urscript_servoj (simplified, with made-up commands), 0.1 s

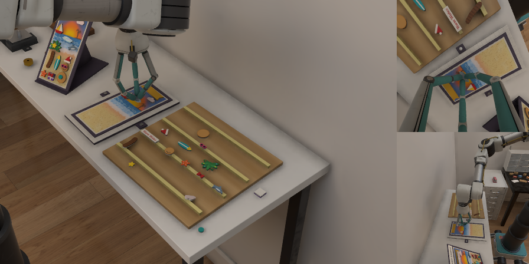R joints 70 1 -110 81 71 -68 -33, 495 144 46, 1 0 -100, -52 86 0, 5, tips 0 -8 198, 10 5 199, -7 3 197. Torso joints 530. Base. Camera -70 -912 925, 45 62 -65, 81 -59 0
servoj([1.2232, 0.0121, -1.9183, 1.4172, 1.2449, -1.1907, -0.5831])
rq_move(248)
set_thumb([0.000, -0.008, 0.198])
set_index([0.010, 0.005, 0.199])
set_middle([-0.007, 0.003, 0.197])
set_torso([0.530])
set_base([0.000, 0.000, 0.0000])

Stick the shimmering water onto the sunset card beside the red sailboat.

servoj([1.2012, -0.0097, -1.9170, 1.4306, 1.2248, -1.2090, -0.4672])
rq_move(255)
set_thumb([0.000, -0.006, 0.198])
set_index([0.005, 0.003, 0.198])
set_middle([-0.004, 0.002, 0.197])
set_base([0.000, 0.000, 0.0001])
